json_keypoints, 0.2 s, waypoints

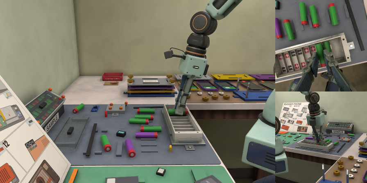R 332 88 873, 16 14 -98, 66 -75 0, 18. Base. Camera -9 705 1146, 62 -72 -30, -76 -65 0
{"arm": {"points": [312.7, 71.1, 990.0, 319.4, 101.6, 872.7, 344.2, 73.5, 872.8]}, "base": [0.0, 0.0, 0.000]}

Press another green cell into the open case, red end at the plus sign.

{"arm": {"points": [312.8, 71.0, 989.0, 316.0, 105.4, 871.7, 347.6, 69.7, 871.7]}, "base": [0.2, -0.2, 0.000]}
